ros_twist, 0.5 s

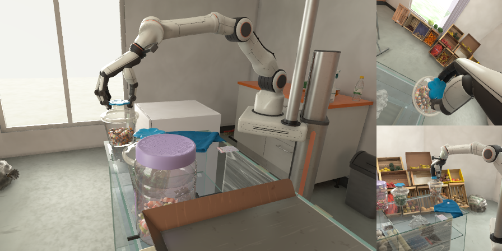R 552 652 162, -1 0 -100, 76 66 -1, 53, tips 22 27 176, 30 101 178, 6 101 178, -18 95 173, -40 98 155. Camera -18 1386 391, 35 -88 -32, -92 -38 4

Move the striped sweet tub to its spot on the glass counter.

twist: {linear: {x: -0.001, y: -0.001, z: 0.044}, angular: {x: 0.00, y: 0.00, z: 0.00}}
gripper: {position: 0.038}
thumb: {thumb_x: 0.000, thumb_y: 0.002, thumb_z: -0.001}
index: {index_x: 0.000, index_y: -0.002, index_z: 0.000}
middle: {middle_x: 0.000, middle_y: -0.002, middle_z: 0.000}
ring: {ring_x: 0.000, ring_y: -0.003, ring_z: 0.000}
little: {little_x: 0.002, little_y: -0.003, little_z: 0.000}
